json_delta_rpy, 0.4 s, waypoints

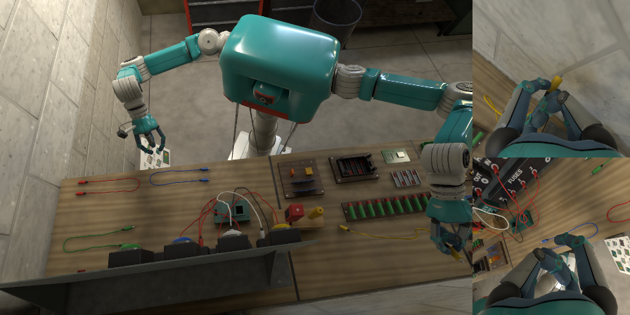R 517 -279 1107, 43 42 -80, -57 -56 -60, 0, tips 0 22 80, 15 0 123, 0 -7 98, -15 0 123. L 537 567 1266, 71 48 -52, 43 28 86, 0, tips 0 -22 80, 10 0 122, 0 7 98, -12 0 123. Base. Camera 765 112 1860, -39 -15 -91, -37 93 1

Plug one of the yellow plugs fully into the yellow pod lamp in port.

{"right": {"position": {"x": 0.0, "y": -0.1, "z": 0.0}, "thumb": {"thumb_x": 0.0, "thumb_y": 1.4, "thumb_z": 5.4}, "index": {"index_x": -0.1, "index_y": 0.0, "index_z": 0.0}, "middle": {"middle_x": 0.0, "middle_y": -9.9, "middle_z": -10.5}, "ring": {"ring_x": 0.1, "ring_y": 0.0, "ring_z": 0.0}}, "left": {"position": {"x": -12.8, "y": -31.8, "z": 27.7}, "rotation": {"roll": -0.1, "pitch": -0.3, "yaw": -1.9}, "thumb": {"thumb_x": 0.0, "thumb_y": -1.3, "thumb_z": 5.2}, "index": {"index_x": -14.9, "index_y": 0.0, "index_z": -9.0}, "middle": {"middle_x": 0.0, "middle_y": 9.4, "middle_z": -11.6}, "ring": {"ring_x": 12.5, "ring_y": 0.0, "ring_z": -6.4}}}
